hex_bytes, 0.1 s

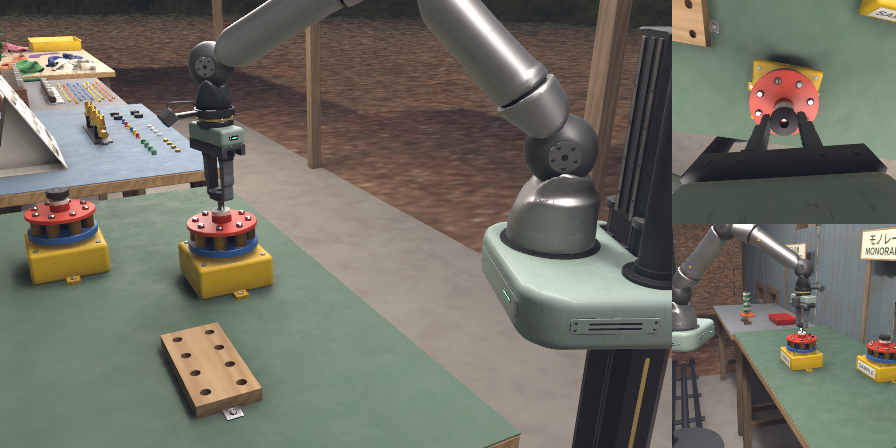R -210 351 1109, 0 100 0, -66 0 75, 38. Base. Camera 527, 0 35 94, 100 0 0

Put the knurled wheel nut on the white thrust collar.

8097FF823800800800FFF800800800
